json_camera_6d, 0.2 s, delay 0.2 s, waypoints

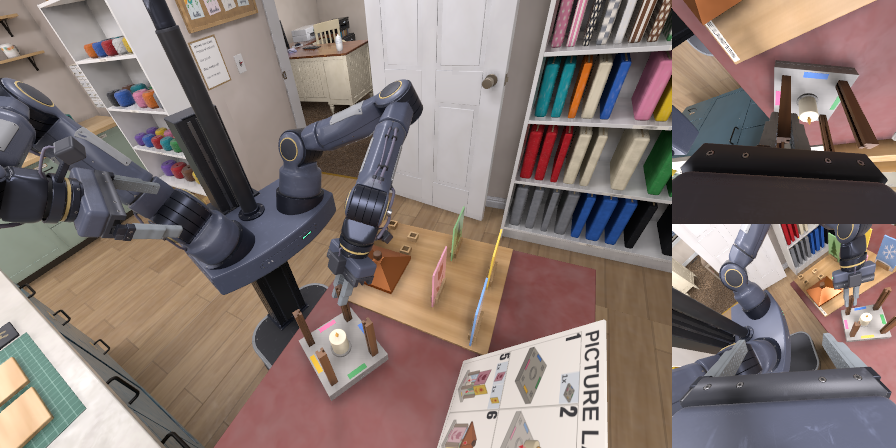R -310 -28 534, 58 5 82, 59 66 -46, 110. L 9 161 669, -22 88 43, 50 48 -72, 15. Base. Camera 663, -18 -75 -63
{"right": {"position": [-0.310, -0.028, 0.534], "rotation": [0.566, -0.747, -0.349, 0.591, 0.662, -0.460], "gripper": 0.110}, "left": {"position": [0.009, 0.161, 0.669], "rotation": [0.834, -0.058, 0.548, 0.505, 0.480, -0.718], "gripper": 0.015}, "base": [0.000, 0.000, 0.000]}

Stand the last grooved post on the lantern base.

{"right": {"position": [-0.310, -0.028, 0.534], "rotation": [0.566, -0.747, -0.349, 0.591, 0.662, -0.461], "gripper": 0.110}, "left": {"position": [0.009, 0.161, 0.670], "rotation": [0.829, -0.066, 0.555, 0.514, 0.477, -0.713], "gripper": 0.031}, "base": [0.000, 0.000, 0.000]}
